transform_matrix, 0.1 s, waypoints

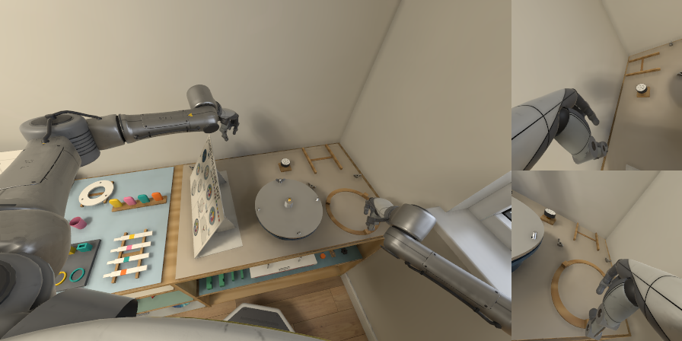R 526 -363 956, 0 0 -100, 100 -9 0, 17, tips 16 28 122, 18 74 123, 7 47 80, -11 43 71. L 754 209 1117, 3 5 -100, -90 43 0, 20, tips 14 -25 134, 16 -76 135, 7 -47 80, -11 -44 71. Base. Camera 133 10 1629, 65 9 -76, 14 -99 0
right matrix: 0.090 0.996 0.001 0.526 0.996 -0.090 -0.002 -0.363 -0.001 0.001 -1.000 0.956; gripper: 0.017; thumb: 0.016 0.028 0.122; index: 0.018 0.074 0.123; middle: 0.007 0.047 0.080; ring: -0.011 0.043 0.071
left matrix: -0.427 -0.904 0.028 0.754 -0.902 0.428 0.052 0.209 -0.059 -0.003 -0.998 1.117; gripper: 0.020; thumb: 0.014 -0.025 0.134; index: 0.016 -0.076 0.135; middle: 0.007 -0.047 0.080; ring: -0.011 -0.044 0.071
base: 0.000 0.000 0.000

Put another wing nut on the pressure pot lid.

right matrix: 0.086 0.996 0.004 0.527 0.996 -0.086 0.000 -0.363 0.000 0.004 -1.000 0.956; index: 0.018 0.073 0.124; middle: 0.007 0.047 0.079; ring: -0.011 0.043 0.069
left matrix: -0.340 -0.940 0.021 0.756 -0.938 0.340 0.063 0.260 -0.067 0.002 -0.998 1.133; thumb: 0.014 -0.026 0.134; middle: 0.007 -0.047 0.081
base: 0.000 0.000 -0.001
